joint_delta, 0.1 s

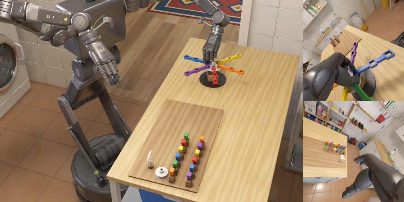R joints -14 135 31 114 106 -55 50, 431 -257 378, 0 0 -100, 100 0 0, 96, tips 15 -12 123, 21 106 124, 4 106 125, -13 107 122, -28 104 102. L joints 81 82 -95 93 128 -61 -78, 389 396 104, 4 -4 -100, -29 96 -5, 3, tips 15 -34 123, 17 -59 125, 6 -45 63, -10 -43 56, -22 -42 51. Torso joints 376. Base. Camera 1574 -1040 1352, -58 51 -63, 68 73 -3

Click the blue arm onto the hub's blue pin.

R500501501499501500500500 L493498494499500504496497t504485495i502515494m500500500r500500500l500500500 B500500500
